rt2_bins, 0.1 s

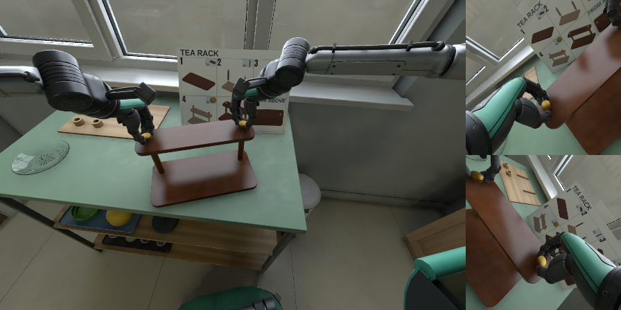R 534 -135 171, 0 0 -100, 91 41 0, 18, tips 14 30 124, 24 62 125, 6 63 125, -10 42 56, -22 42 51. L 525 131 171, 0 0 -100, -98 19 0, 18, tips 14 -30 124, 24 -64 125, 6 -62 124, -10 -42 56, -22 -42 51. Base. Head -11 41. Camera 135 -17 496, 65 -15 -75, -20 -98 2

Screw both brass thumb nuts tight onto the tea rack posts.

0 128 128 128 128 128 99 246 128 128 128 128 128 128 128 128 128 128 128 128 128 128 128 128 128 128 128 128 99 246 128 127 127 128 128 128 128 129 128 128 128 128 128 128 128 128 128 128 128 128
